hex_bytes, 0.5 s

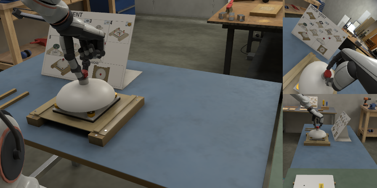R -204 363 855, 1 100 0, 42 0 91, 14, tips 13 41 177, 29 90 178, 10 64 99, -14 58 88, -31 58 80. Base. Camera 526, -2 47 88, 100 4 0

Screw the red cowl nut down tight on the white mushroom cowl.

800800800800800800D987F570D8347C28ED83B800800800800800800800800800800800800
